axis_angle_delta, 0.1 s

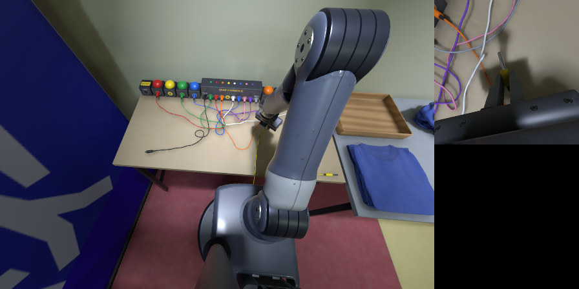R 482 -49 68, 28 -22 -94, -63 -78 -1, 12. Base. Head 5 62. Camera 5 159 729, 47 4 -88, 9 -100 0

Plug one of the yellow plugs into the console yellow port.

position: 2.8 5.2 0.0; rotation: 0.05 0.01 1.00 9.0; gripper: 0.0
base: 0.0 0.0 0.0
